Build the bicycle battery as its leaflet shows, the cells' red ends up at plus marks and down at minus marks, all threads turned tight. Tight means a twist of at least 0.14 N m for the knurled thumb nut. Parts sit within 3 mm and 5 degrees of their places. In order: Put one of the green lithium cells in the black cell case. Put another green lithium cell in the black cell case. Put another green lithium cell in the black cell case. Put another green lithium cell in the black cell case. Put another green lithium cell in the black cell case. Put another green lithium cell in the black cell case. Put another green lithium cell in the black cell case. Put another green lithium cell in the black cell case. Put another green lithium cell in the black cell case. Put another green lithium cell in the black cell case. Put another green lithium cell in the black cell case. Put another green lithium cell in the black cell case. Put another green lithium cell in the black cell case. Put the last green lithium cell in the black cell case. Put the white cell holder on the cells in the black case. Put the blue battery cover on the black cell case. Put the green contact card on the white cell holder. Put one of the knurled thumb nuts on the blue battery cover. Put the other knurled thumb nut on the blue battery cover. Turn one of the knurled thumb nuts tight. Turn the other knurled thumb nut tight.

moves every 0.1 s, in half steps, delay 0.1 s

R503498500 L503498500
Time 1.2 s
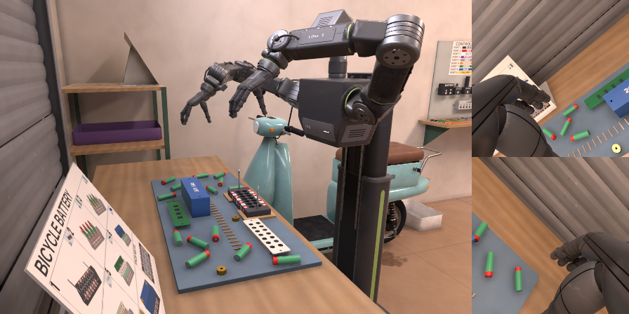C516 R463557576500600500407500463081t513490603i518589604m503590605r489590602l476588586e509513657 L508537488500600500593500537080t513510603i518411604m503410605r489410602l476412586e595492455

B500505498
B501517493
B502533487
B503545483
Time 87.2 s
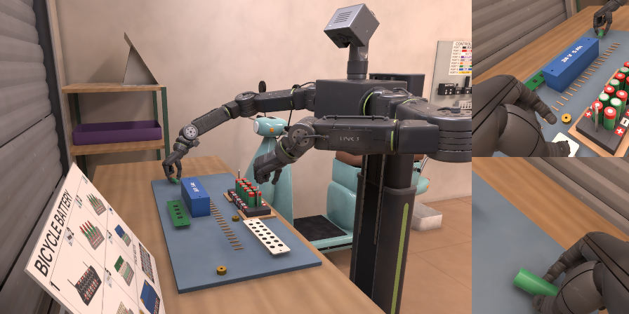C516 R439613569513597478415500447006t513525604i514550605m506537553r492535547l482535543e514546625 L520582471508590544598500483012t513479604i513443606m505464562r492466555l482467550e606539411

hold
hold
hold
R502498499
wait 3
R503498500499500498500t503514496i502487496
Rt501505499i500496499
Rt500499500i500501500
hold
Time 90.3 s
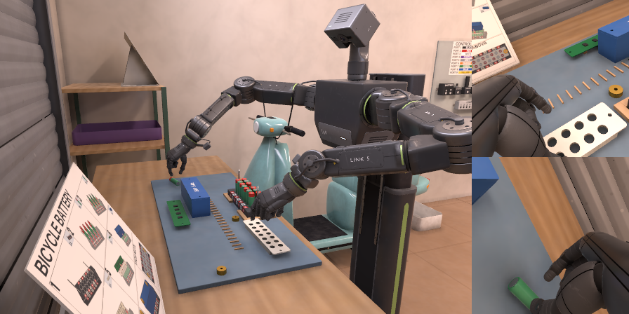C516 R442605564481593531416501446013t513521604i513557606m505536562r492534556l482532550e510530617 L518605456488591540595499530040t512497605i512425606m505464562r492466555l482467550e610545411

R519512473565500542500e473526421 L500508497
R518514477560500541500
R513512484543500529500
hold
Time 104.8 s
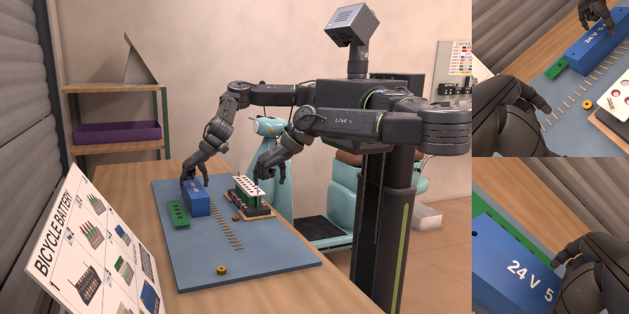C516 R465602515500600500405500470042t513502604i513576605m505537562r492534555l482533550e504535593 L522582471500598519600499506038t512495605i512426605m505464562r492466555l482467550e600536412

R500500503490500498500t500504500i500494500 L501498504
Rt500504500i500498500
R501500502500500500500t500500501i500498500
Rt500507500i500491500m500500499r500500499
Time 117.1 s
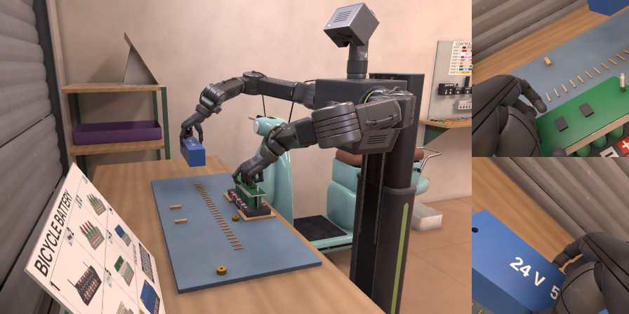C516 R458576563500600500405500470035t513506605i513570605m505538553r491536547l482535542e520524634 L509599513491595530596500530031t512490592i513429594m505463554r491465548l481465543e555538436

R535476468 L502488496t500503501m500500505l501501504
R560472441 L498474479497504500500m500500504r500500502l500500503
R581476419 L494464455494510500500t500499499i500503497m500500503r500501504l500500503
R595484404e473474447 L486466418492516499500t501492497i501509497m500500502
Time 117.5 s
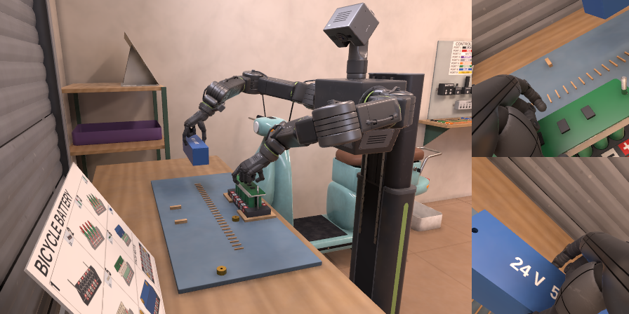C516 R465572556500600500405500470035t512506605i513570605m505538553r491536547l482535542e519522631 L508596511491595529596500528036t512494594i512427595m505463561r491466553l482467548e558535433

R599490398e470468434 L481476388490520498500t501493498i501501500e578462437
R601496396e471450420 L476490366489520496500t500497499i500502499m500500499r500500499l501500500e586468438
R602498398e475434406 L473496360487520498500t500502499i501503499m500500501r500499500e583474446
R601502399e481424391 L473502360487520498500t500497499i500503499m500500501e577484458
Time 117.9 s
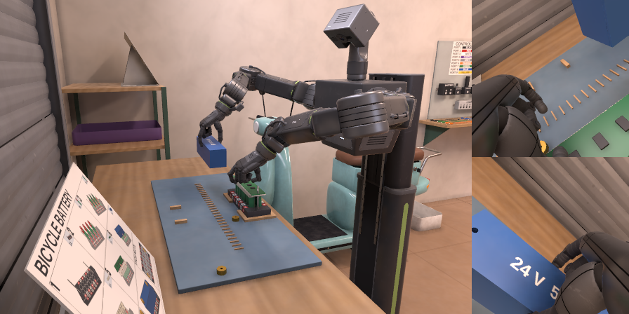C516 R482571539499600500404499470035t512506605i513570605m505538553r491536547l482535542e514514618 L505593491496597524599500517027t513488592i513432592m505463562r491466555l482467550e572529423

R601506402e490428380 L473504363487520500500t501495499i501505500m500500501e565488466
R599510403e500430369 L473508363487520500500i500504500
R594512407e508436367 L473508363487520500500
R580516422e514448381 L475512364487520500500
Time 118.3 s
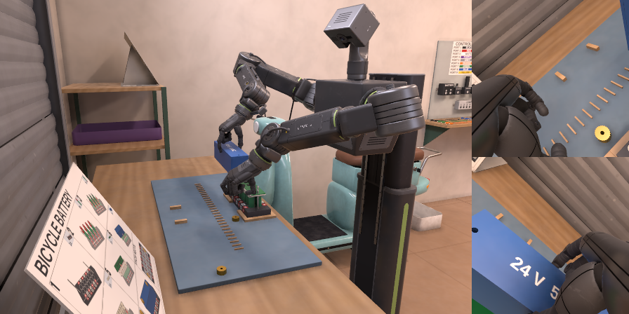C516 R499572521499600500404500470035t512506605i513570605m505538553r491536547l482535542e513501596 L500594467499599517600500505020t514484591i514438592m505463563r491466556l482467550e583527417

R563518441e512472406 L475514364487520500500t499501500i500503499m500500499
R538514468 L473518366486520502500t499502500i500501500m500500499
L473520369486520502500i500501500m500501500
L474526370486522502500t500498499i500503499m500500499r500500499
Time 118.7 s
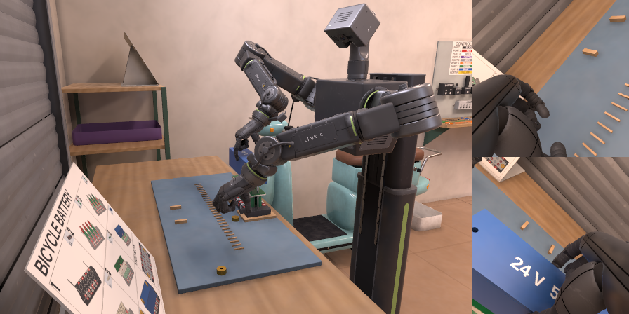C516 R509576511500600500404500470035t512506605i513570605m505538553r491536547l482535542e515497584 L495597442501599510600500493020t513485591i514440591m505463562r491466556l482467550e586528416

L477530373486522502500t501500500i500499500m500500501r500501500
L481538391487520503500t501498500
L487544417488516502500m500500501
R501498502 L493534454491512502500
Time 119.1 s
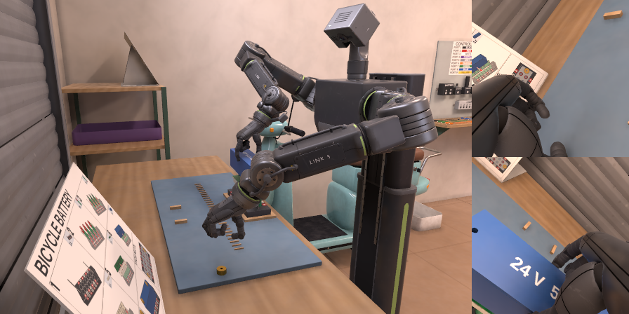C516 R509576511500600500405500470035t512506605i513570605m505538553r491536547l482535542e515497584 L491603420501600503598500480019t514483590i514439591m505464563r491467556l482467550e583536417

hold
L500502500
hold
hold
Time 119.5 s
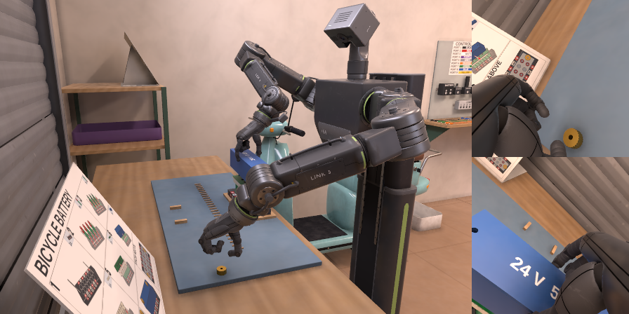C516 R509576511500600500405500470035t512506605i513570605m505538553r491536547l482535542e515497584 L490606416500600500597500476018t514482590i514439592m505464563r491467556l482467550e582538417

hold
hold
R501498504t502519498 L501498504
R501498507 L501498507
hold
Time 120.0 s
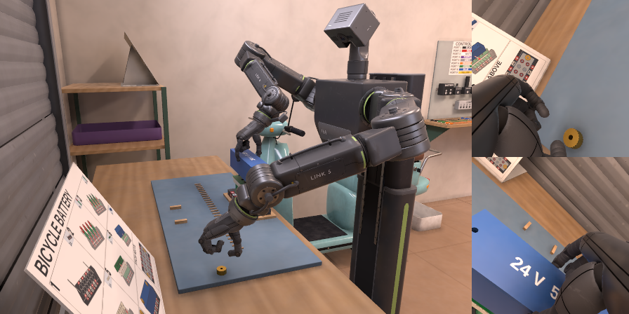C516 R509576511500600500405500470035t513506605i513570605m505538553r491536547l482535542e515497584 L490606416500600500597500477018t514482590i514439592m505464563r491467556l482467550e582538417

hold
hold
hold
R501510502
R501524504497500500500
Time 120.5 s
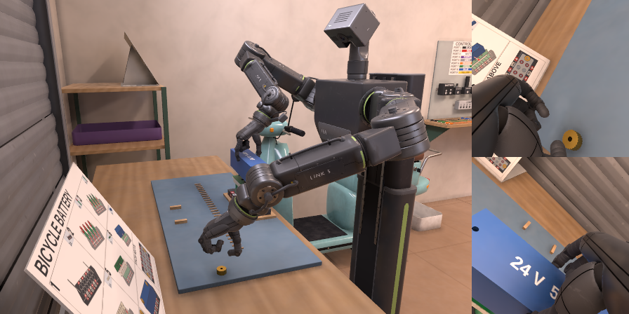C516 R509576511500600500405500470035t513506605i513570605m505538553r491536547l482535542e515498584 L490606416500600500597500477018t514482590i514439592m505464563r491467556l482467550e582538417

R501534504496500498500
R501534504493500498500
R500524503
hold
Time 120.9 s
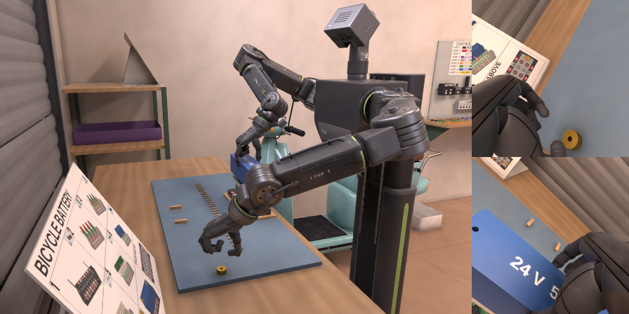C516 R509581511501600497405500470035t513506605i513570605m505538553r491536547l482535542e513502584 L490606416500600500597500477018t514482590i514439592m505464563r491467556l482467550e582538417

hold
hold
R503500503500498500500
R503502503
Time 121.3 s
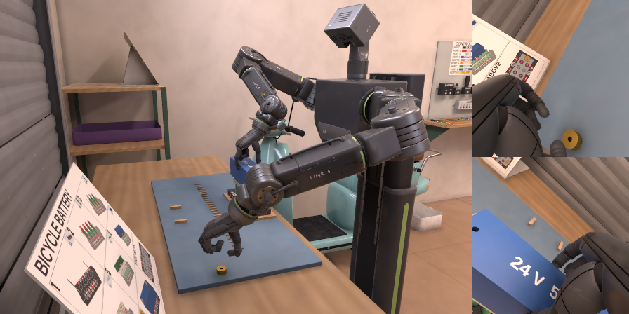C516 R509582511501600497405500470035t513506605i513570605m505538553r491536547l482535542e512502584 L490606416500600500597500477018t514482590i514439592m505464563r491467556l482467550e582538417

R503506503
R501510502
R501512502
R501514502
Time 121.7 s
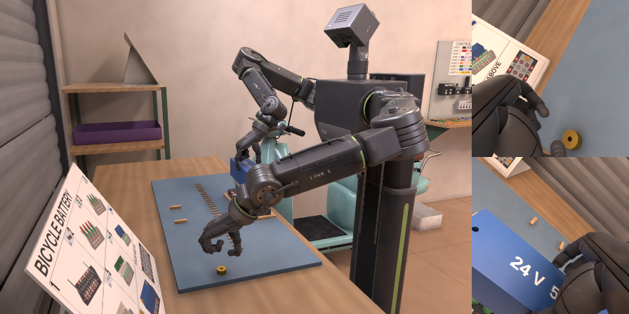C516 R509584511501600497405500469035t513506605i513570605m505538553r491536547l482535542e512503584 L490606416500600500597500477018t514482590i514439592m505464563r491467556l482467550e582538417

R503520503
R503526503
R501530504e495514488
R501530504t500519498
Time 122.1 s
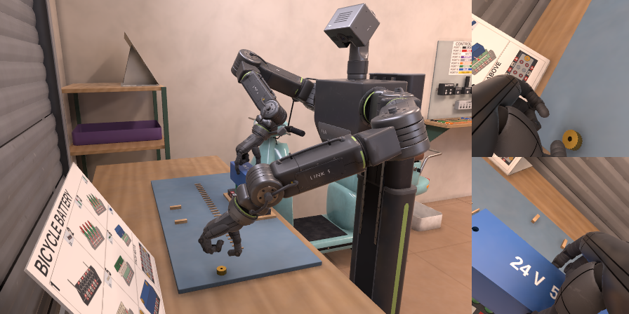C516 R509588511501600497405500469035t513506605i513570605m505538553r491536547l482535542e511506582 L490606416500600500597500477018t514482590i514439592m505464563r491467556l482467550e582538417

R503520503
hold
hold
hold
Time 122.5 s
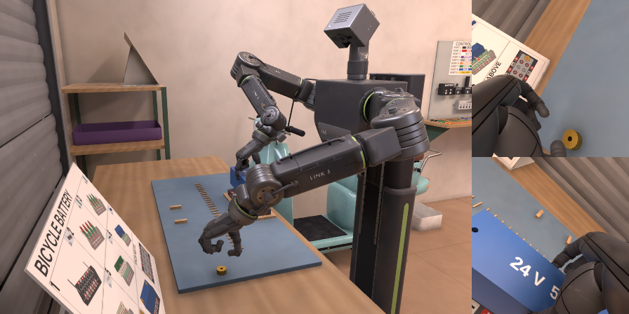C516 R509591511501600497405500469035t513506605i513570605m505538553r491536547l482535542e510507581 L490606416500600500597500477018t514482590i514439592m505464563r491467556l482467550e582538417

hold
R500500503
R500502503497502500500
R500504503
R501506502
R501508502500500500500
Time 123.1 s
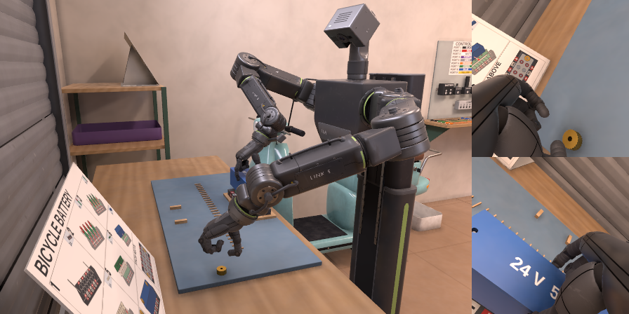C516 R509592511501600496405500470035t513506605i513570605m505538553r491536547l482535542e510508581 L490606416500600500597500477018t514482590i514439592m505464563r491467556l482467550e582538417

R501510502
hold
hold
hold
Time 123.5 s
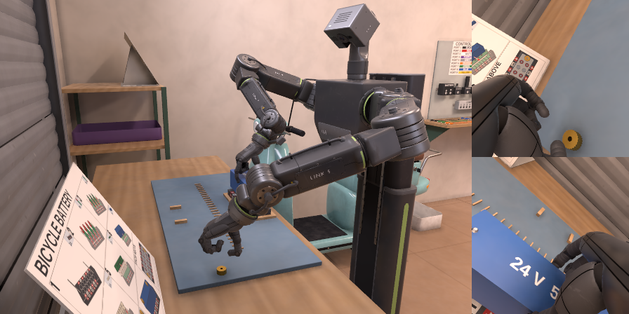C516 R508594511501600496405500470035t513506605i513570605m505538553r491536547l482535542e510509581 L490606416500600500597500477018t514482590i514439592m505464563r491467556l482467550e582538417

R503498503
hold
hold
Lt500502503i499497504
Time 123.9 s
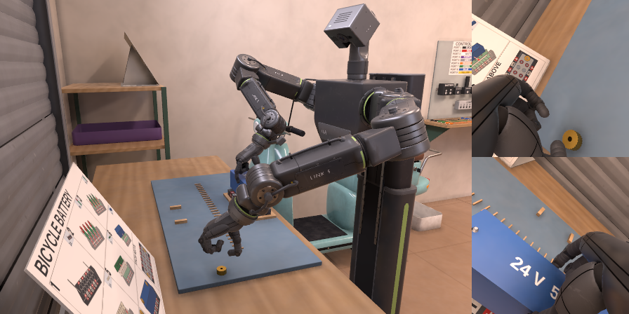C516 R509594511501600496405500470035t513506605i513570605m505538553r491536547l482535542e510509581 L490606416500600500597500477018t514482590i514439592m505464563r491467556l482467550e582538417

Lt500509510i498488511
Lt501518513i499479512
Lt499523509i500478506
Lt500519503i501486501
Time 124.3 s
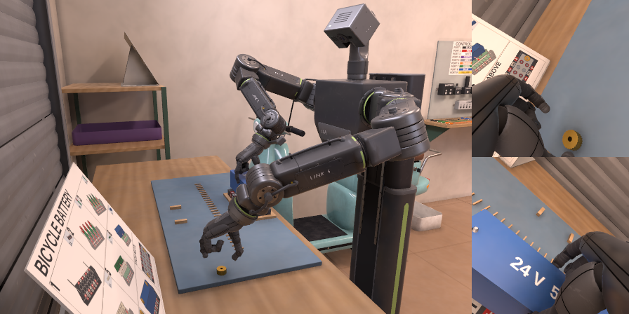C516 R509594511501600496405500470035t513506605i513570605m505538553r491536547l482535542e510509581 L490606416500600500597500477047t514500604i512417604m505464563r491467556l482467550e582538417

Lt499510500
Lt499504499
hold
hold
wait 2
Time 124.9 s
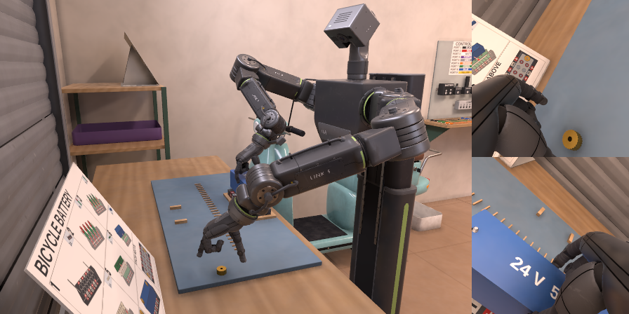C516 R509594511501600496405500470035t513506605i513570605m505538553r491536547l482535542e510509581 L490606416500600500597500477060t513510603i513411604m505464563r491467556l482467550e582538417

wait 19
R503504503 L501500502t500492502i500508502
R503510503t500514499i501485499 L503502503t500486502i500513502
R503514503t500505500i500495500 L503504503t500484501i500515501
R500512503t500499500i500501500 L503506503t500489500i500511500
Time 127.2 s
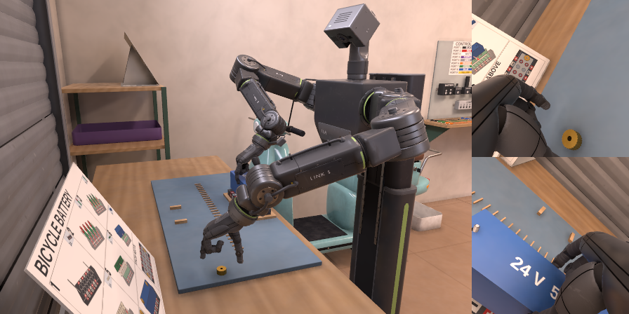C516 R509596511501600496405500470036t513506605i513571605m505538553r491536547l482535542e509510580 L490607416500600500597500477041t513498605i513424606m505464563r491467556l482467550e582539417

R500506503497500500500t500499500i500501500 L501506502t500491500i500510500
Rt500498500i500502500 L501506502t500489500i500511500
Rt500498500i500502500 L503506503t500496500i500502500m500500499
Rt500495500i500506500m500500501r500499501l500500501 L503506503t500490499i500508499m500500498r500499498l500500499
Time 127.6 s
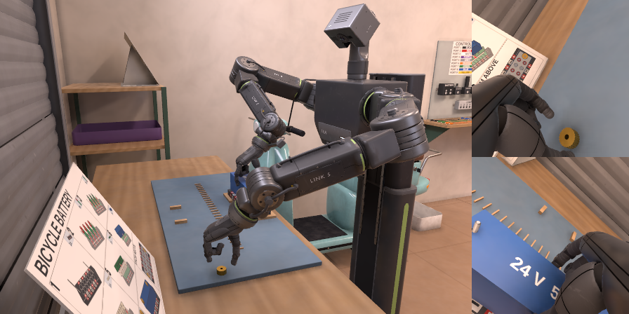C516 R509596511502600495405500470040t512503605i513573605m505538553r491536547l482535542e509511581 L490608416500600500597500477024t513487605i513435606m505464562r491467556l482467550e582540417

R501494502t500496500m500499505l501498502 L503506503t500499500i500503500m500499500r500499500l500500501
R500486506t500499500m500498506r500498505l500499503 L501506502t500497500i500503500m500500501l500500501
R486468517501496502500m500499506r500499503 L503506503t500495499i500507499m500500501r500500501l500500501
R469454534501492502500m500500505r500498503l500499505 L503506503500498500500t500499500i500501500
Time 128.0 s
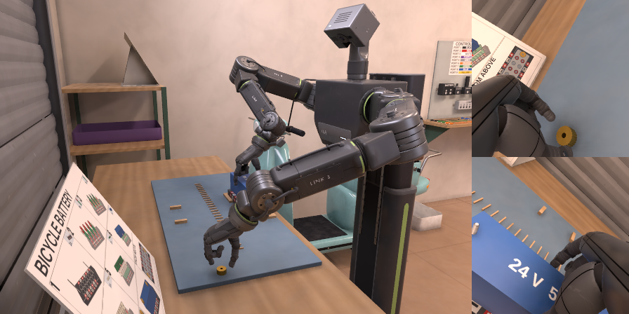C516 R508594512501600495405500470045t512500605i512578605m505536559r491534551l482534545e509510582 L490610416500600500597500477018t513482604i513440605m505463562r491466556l482467550e582540417

R444448563503486500500r500500504e514462598 L501506504i500499500
R427450590503482500500r500500504e517482635 L501506504
R421458614503478500500e523512667 L501506504
R427464627501478502500e532542677 L501506504
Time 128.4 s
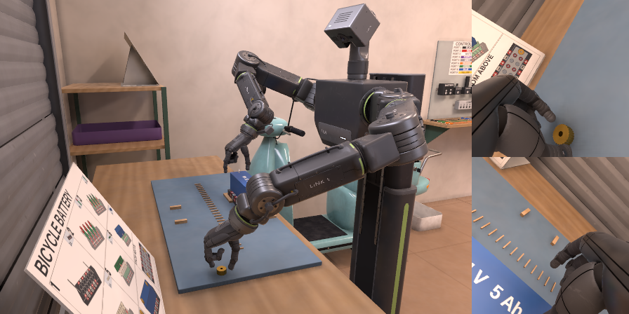C516 R496586525501600497408500460044t512501605i513578605m505537562r492534555l482532549e512506604 L490612416500600500597500477018t513482605i513439605m505463562r491466556l482467550e581541418

R439470635501478502500r500500501l501500501e547558677 L503506503
R451472641501478502500e565564667 L501506502
R465474645504478502500e582568656 L503506500
R477478640504480502500 L501506502t500497500i500503500
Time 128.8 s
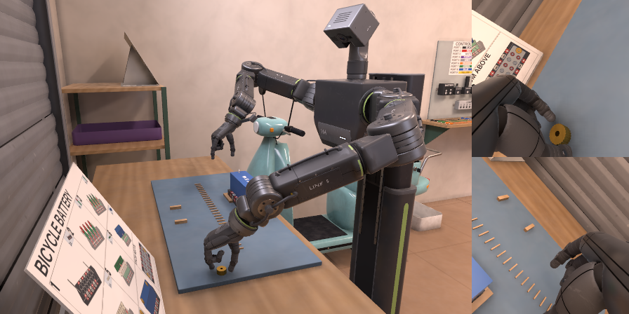C516 R486581549501600498415500448044t512501605i513578605m505537562r492534556l482532550e522517634 L490613417500600500597500477018t513482605i513439605m505463562r491466556l482467550e581542418

R489486598501486502500 L503504503496500501500t500494500i500505500
R497492549501492502500 L503500503493500504500i500505500
Lt500495500i500505500
L502500499498500501500t500496500i500505500
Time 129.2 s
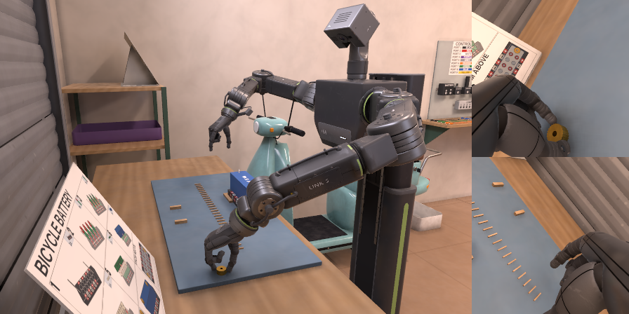C516 R485579562500600498418499442044t512501605i513578605m505537562r492534556l482532550e531523646 L490613417499600497597500477010t513477605i513444605m505463562r491466556l482467550e581541418

R502500499 Lt500496500i500505500
L502498499502500499500t500496499i500504499
L503498500503500500500t500490497i501510497m500500498r500500498l500500498
L503500500504500499500t501483494i503516494m500500497
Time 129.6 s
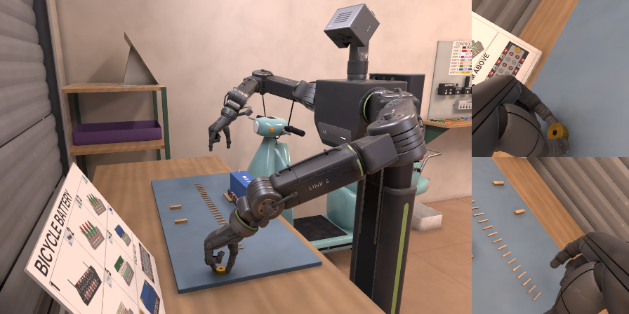C516 R485579562500600499418500443044t512501605i513578605m505537562r492534556l482532550e531523646 L490613417499600498597500477008t513475605i513446606m505463562r492466555l482467550e581542418

Lt501482493i503517493r500500497l501500498
L503494503t502481494i503518493m500500497l501499498
L505476512502504499500t502482494r500500498
L511456525500508500500m500500497r500500498l500500498e510472494
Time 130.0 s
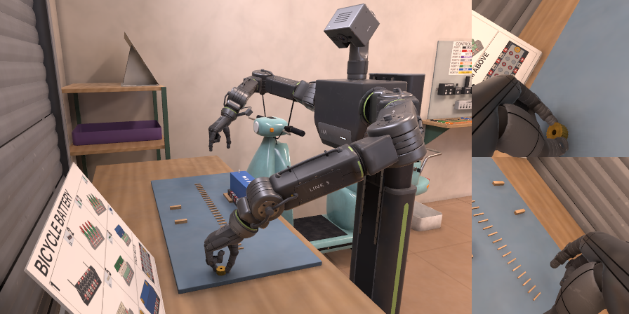C516 R485579562500600499418500443044t512501605i513578605m505537562r492534556l482532550e531523646 L490613417500600500597500477006t513474604i513447605m505463558r492466552l482466547e581542418

L521440556500514500500r500500498l500500498e519462489
L532434588500518500500e529456488
L540438610502522499500m500500498r500500498l500500498e531456490
L545442622502524499500
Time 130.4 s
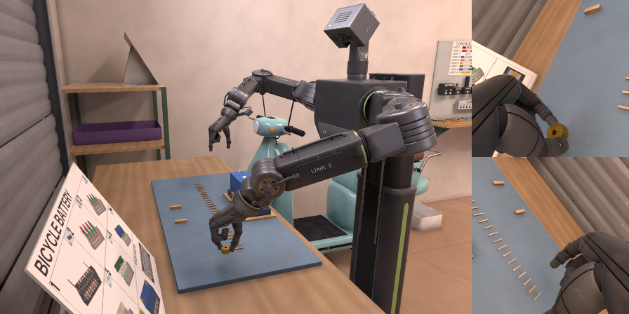C516 R485579562500600499418500443044t512501605i513578605m505537562r492534556l482532550e531523645 L494602430500600499595500468006t513474604i513447605m505463556r492466550l482466545e586534416

L545446624502524499500
L546448626502524499500m500500498r500499498l500499499
L545452627502524499500
L546454629502524499500
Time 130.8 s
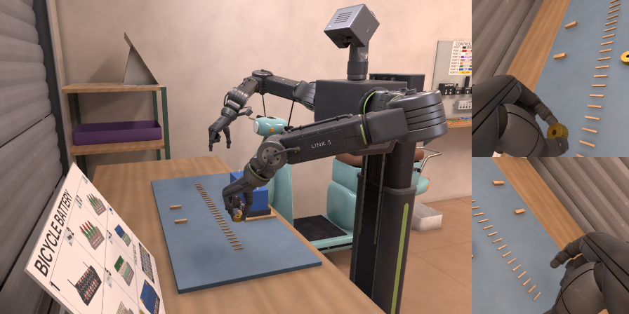C516 R485579562500600499418500443044t512501605i513578605m505537562r492534556l482532550e531523645 L502594451500600499589500455006t513474604i513447605m505463553r492465548l482466543e589529415

L546454629502524499500e484472509
L547458630502524499500e476468512
L547460630502526499500e469468516
L546466626500526500500e461476519
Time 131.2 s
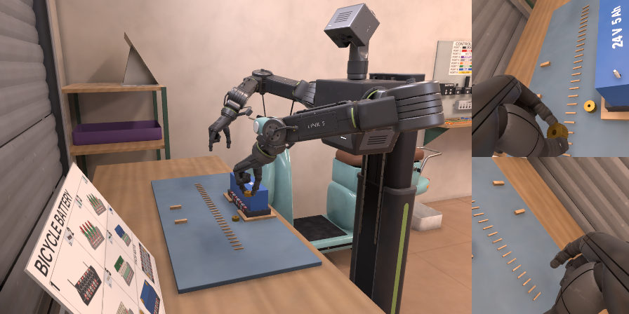C516 R485579562501600499418500443044t512501605i513578605m505537562r492534556l482532550e531522645 L509586473500600499582500442006t513474604i513447605m505463553r492465548l482466543e586524417

L541476607502524499500e463482518
L533488585503520500500e464484520
L520496551503512500500e476492512
hold
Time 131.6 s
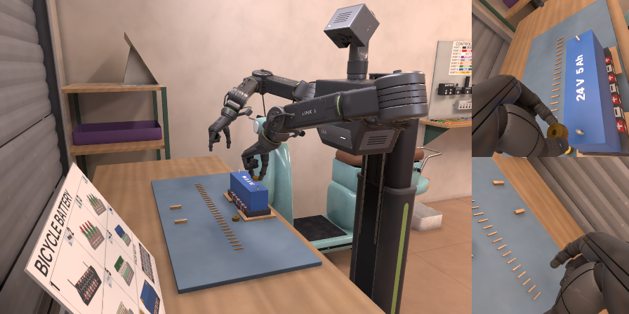C516 R485579562500600499418500443044t512501605i513578605m505537562r492534556l482532550e531522645 L515583489500600500574500433006t513474604i513447605m505463553r492465548l482466543e580521420

hold
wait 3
R503498500
L504500499
hold
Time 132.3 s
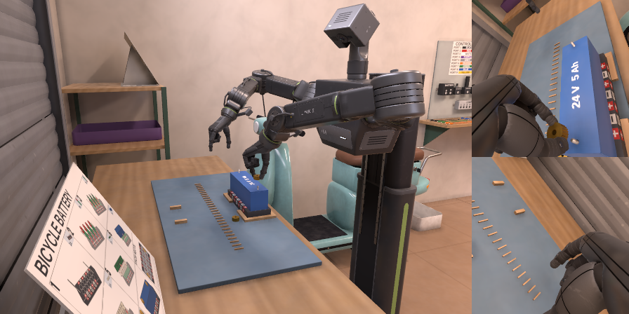C516 R485579562500600499418500443044t512501605i513578605m505537562r492534556l482532550e531522645 L515583490500600500574500432006t513474604i513447605m505463553r492465548l482466543e580521420

hold
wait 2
L503504500
L503508500498502501500
L503512500
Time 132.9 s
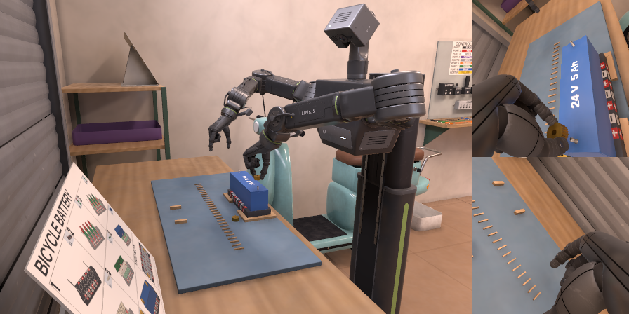C516 R485579562500600499418500443044t512501605i513578605m505537562r492534556l482532550e531522645 L516584490500600500574500432006t513474604i513447605m505463553r492465548l482466543e580521420

L503512500
L503512500498500501500
L504512502
L504514502497500503500
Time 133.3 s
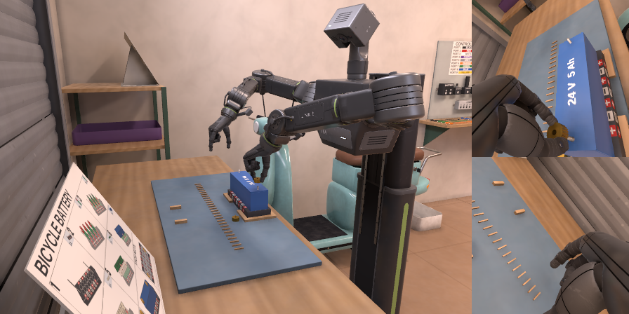C516 R485579562500600499418500443044t512501605i513578605m505537562r492534556l482532550e531522645 L516586490499600499573500432006t513474604i513447605m505463553r492465548l482466543e580522420

L503514500
L501514502
L501512502
L503512500
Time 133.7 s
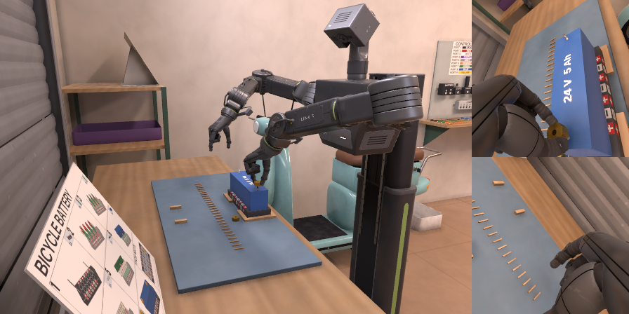C516 R485579562500600499418500443044t512501605i513578605m505537562r492534556l482532550e531522645 L516589490498600498573500432006t513474604i513447605m505463553r492465548l482466543e579523420

L502512499
L502512499
hold
hold
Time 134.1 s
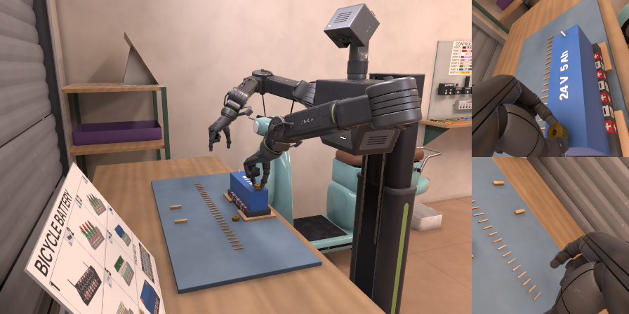C516 R485579562500600499418500443044t512501605i513578605m505537562r492534556l482532550e531522645 L516591490498600498573500432007t513475604i513447605m505463553r492465548l482466543e578524420

hold
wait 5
L501498502500502500500t501484495i502515495m500499500r500499499
Lt501493498i501506498
Lt500501500i500499500m500501500r500501500
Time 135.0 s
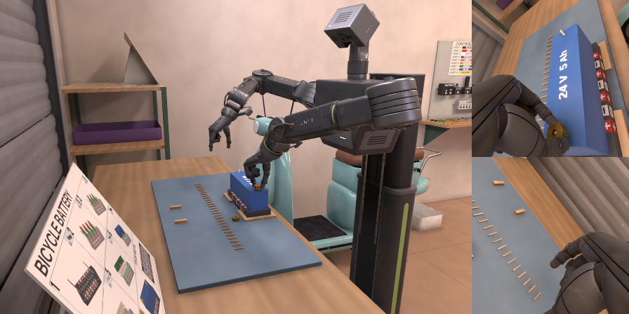C516 R485579562500600499418500443044t512501605i513578605m505537562r492534556l482532550e531522645 L516591490499600498573500431007t513475604i513447605m505463553r492465547l482466543e578524420

L503500500t500501500m500501500r500501501
L503500500500498500500t500501500i500498500
Lt500501500i500498500
Lt500504500i500496500m500500501
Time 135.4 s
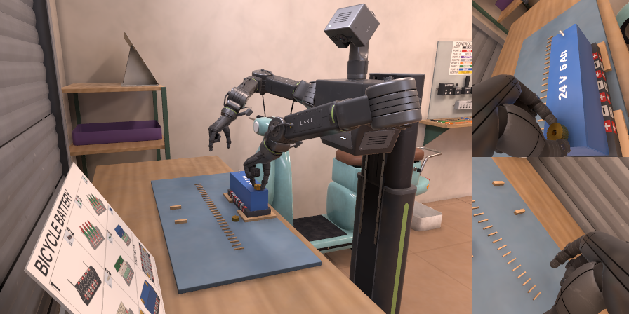C516 R485579562500600499418500443044t512501605i513578605m505537562r492534556l482532550e531522645 L516591490499600498573500432010t513477605i513445605m505463553r492466548l482466543e578524420

Lt500506500i500495500m500500504r500500503l500501503
Lm500500505r500501503
Lt500502500m500500505r500501506l501502503
Li500499500m500500505l501501503
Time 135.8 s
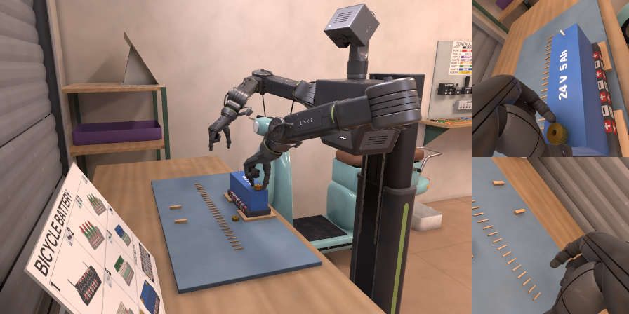C516 R485579562500600499418500443044t512501605i513578605m505537562r492534556l482532550e531522645 L516591490499600498573500432018t513482605i513440605m505464558r492467552l482467546e578524420

L499496498i500499500m500500504r500499503l500500503
L478484490500510500500r500500501
L453476482502522499500r500500501
L427510473503534497500l500500501
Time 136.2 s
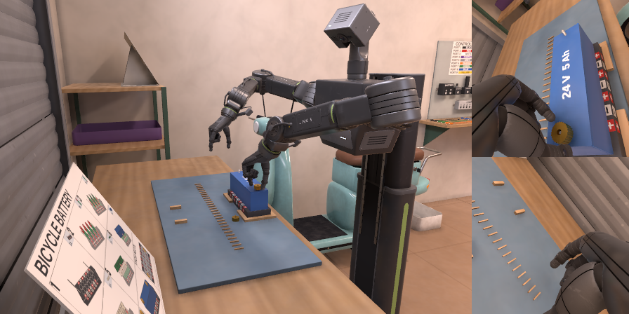C516 R485579562500600499418500443044t512501605i513578605m505537562r492534556l482532550e531522645 L512589489499600498569499428018t513482605i513439605m505464562r492466555l482467549e577524421

L415558467504538499500
L428596474503532500500
L453602482501522502500
L481572490
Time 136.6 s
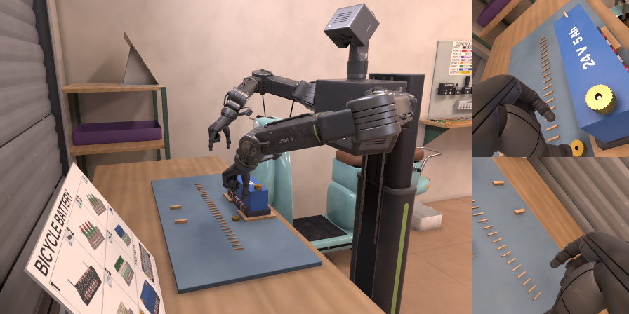C516 R484579562500600499418500443044t512501605i513578605m505537562r492534556l482532550e531522645 L499602484501600500554500416018t513482605i513439605m505464562r492466555l482467550e569535424

hold
hold
L503500500
L501500502500500500500
